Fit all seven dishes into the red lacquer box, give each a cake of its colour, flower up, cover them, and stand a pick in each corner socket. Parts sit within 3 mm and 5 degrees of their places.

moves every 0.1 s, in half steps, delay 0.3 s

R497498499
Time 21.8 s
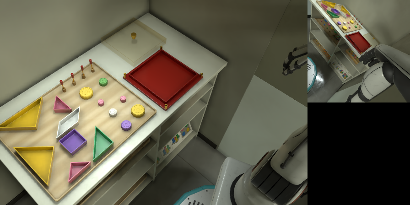C555 R655697425501600500408501538136t521485675i530648677m506649678r482650673l460647646e618602347

hold
Ri501500500m501500500r500485502l500497502
Ri503500500m502500500r501441491l502469509
Ri503500500m503500500r502417458l509424494
Rr503431425l510415454
Rr502470436l506447436
Rl501487453
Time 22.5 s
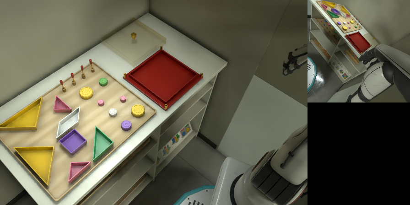C555 R655697425501600500408501538136t521485675i533648677m508649678r483587660l464607655e618602347

Rr501500492l500501479
Ri501498501r501500497l501501493
R488490496t500506501i501491501m500494500l501501495
R471476496500498500500t500511502i500486501m500488500
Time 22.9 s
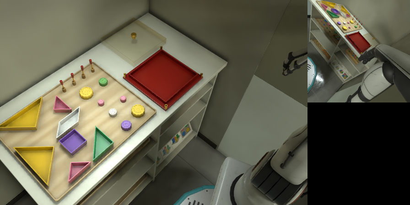C555 R655697425501600500408501538136t521484675i533648677m509649678r485557596l469555589e618602347

R443470496t500512501i500489500m500488500
R415478493500496500500t500512500i500490499m500488500
R399488492500494500500t500510500i500489500m500488500
R392492492501494502500t500511500i500488500m500488500
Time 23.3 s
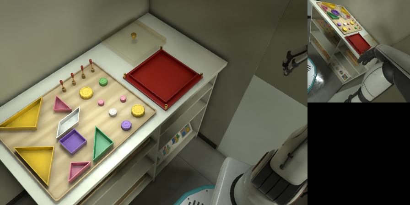C555 R651694425501600500407501538124t521493677i533636678m509640678r486557594l470556585e616601346

R392496492499494503500t500512500i500487500m500488500
R392498492499496503500t500510500i500488500m500488500
R392500492501496504500t500510500i500488500m500488500
R391498490502494503500t500510500i500488500m500488500
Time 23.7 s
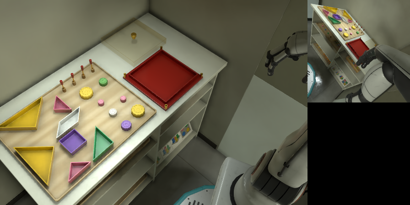C555 R626691423501600500406501533091t522509677i534620678m509623678r486557594l470556585e603597335

R392498492502494503500t500510500i500488500m500488500
R394498491501496504500t500510500i500488500m500488500
R394500491501496504500t500510500i500488500m500488500
R392498492501494504500t500510500i500488500m500488500
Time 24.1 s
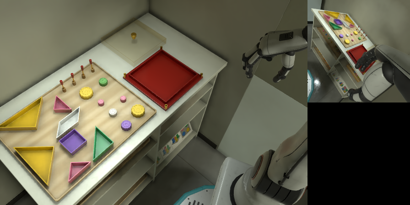C555 R606692422501600500405501530066t521520677i534606678m509609678r486557594l470556585e597596329

R392498492501494504500t500511500i500488500m500488500
R393498494502496503500t500511500i500494500m500488500
R395498493502496503500t500512500i500495500m500494500
R394500491501494504500i500499500m500499500
